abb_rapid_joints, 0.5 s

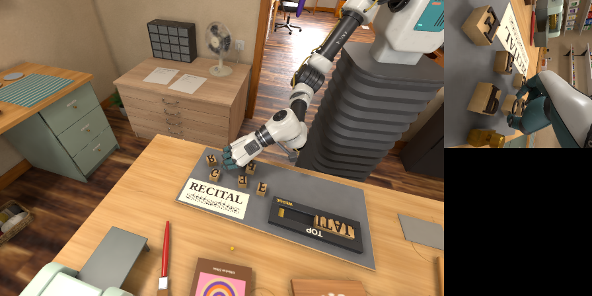R joints 15 27 69 -26 -64 20, 441 -590 34, -32 -59 -74, 87 -49 0, 19, tips 15 23 124, 15 71 125, 7 43 74, -10 40 66, -21 39 59. Torso joints 458. Base. Camera 908 -552 559, -70 -9 -70, -15 99 2
MoveAbsJ [15.0,26.7,68.5,-26.0,-64.2,19.5], vmax, fine, tool0;
g_MoveTo 19.3;
Set_thumb [14.8,22.8,124.4];
Set_index [15.2,71.1,125.4];
Set_middle [6.6,43.2,73.7];
Set_ring [-9.7,40.1,65.9];
Set_little [-20.7,38.9,59.4];
Set_torso [458.1];
Set_base [0.0,0.0,0.0];

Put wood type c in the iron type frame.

MoveAbsJ [14.8,27.5,71.2,-24.7,-66.5,18.1], vmax, fine, tool0;
g_MoveTo 1.7;
Set_thumb [15.9,37.8,120.9];
Set_index [17.2,55.5,122.0];
Set_middle [6.6,43.3,69.6];
Set_ring [-9.7,40.1,61.3];
Set_little [-20.0,38.9,55.2];
Set_base [0.0,-0.2,0.0];
